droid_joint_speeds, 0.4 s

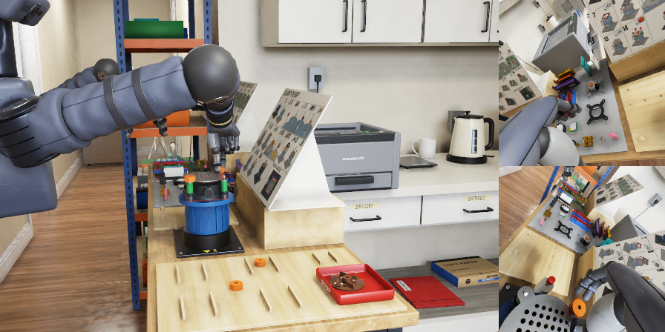R joints 113 39 -110 107 97 -41 11, 527 -55 194, 3 3 -100, 56 82 4, 30, tips 15 24 124, 24 70 126, 6 69 125, -10 40 66, -21 39 59. L joints 66 71 -42 126 70 -91 47, 471 305 240, 0 0 -100, -100 0 0, 96, tips 15 12 123, 21 -106 124, 4 -106 125, -13 -107 122, -28 -104 102. Torso joints 636. Base. Camera -62 -1149 446, 52 83 -20, 85 -53 -1

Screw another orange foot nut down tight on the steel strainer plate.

[-0.89, -0.19, 1.12, -0.74, 0.72, -1.14, -2.21, 0.68, 0.000, 0.000, 0.000, 0.000, 0.000, 0.000, 0.003, 0.002, 0.000, 0.000, 0.000, 0.000, 0.000, 0.000, 0.000, -0.01, 0.02, 0.00, 0.01, 0.00, 0.02, 0.00, 0.00, 0.000, 0.000, 0.000, 0.000, 0.000, 0.000, 0.000, 0.000, 0.000, 0.000, 0.000, 0.000, 0.000, 0.000, 0.000, 0.004, 0.000, 0.000, 0.000]
